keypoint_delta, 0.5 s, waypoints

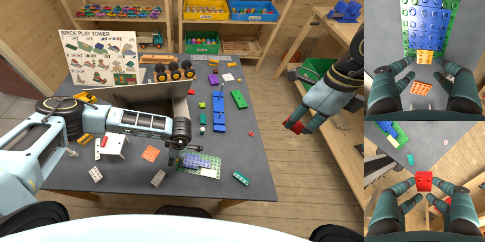R 311 334 215, 5 100 -6, 75 0 66, 27, tips 18 -22 132, 19 21 131, -19 11 128, -19 -11 128. L -24 621 234, -9 100 0, -12 -1 -99, 41, tips 18 28 131, 19 -29 131, -19 -27 131, -19 27 131. Base. Head 4 56. Camera 1466, 0 83 56, 100 0 0

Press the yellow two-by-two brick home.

R500500500511500510488500490t500507499i499490497m500500500r500500500 L500489500499500515504499490t500493500i500506500m500507500r500495500 B500500500
